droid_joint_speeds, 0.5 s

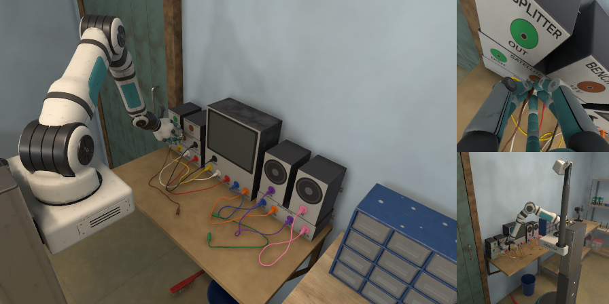R joints -40 55 100 64 -33 78, 643 336 134, 75 -1 -66, -21 -95 -23, 16, tips 0 -16 146, 15 -5 147, 9 13 147, -9 14 147, -16 -6 147. Torso joints 894. Base. Camera -96 -623 853, 63 55 -55, 69 -72 7

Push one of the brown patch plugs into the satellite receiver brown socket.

[-0.01, 0.03, -0.07, 0.22, -0.03, -0.12, 0.90, 0.000, 0.000, 0.000, 0.000, 0.000, 0.000, 0.000, 0.000, 0.000, 0.000, -0.001, -0.002, 0.002, 0.002, -0.002, 0.000, 0.000, 0.000, 0.000]
